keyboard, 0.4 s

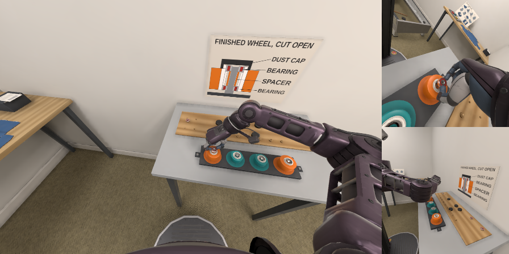R 89 441 270, 0 100 0, -99 0 -17, 9, tips 15 24 91, 15 53 92, 5 38 53, -9 35 47, -18 35 43. Base. Camera 1361, 0 75 66, 100 0 0

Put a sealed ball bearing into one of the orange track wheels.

> d2 f4 w3 i4 l2 x9
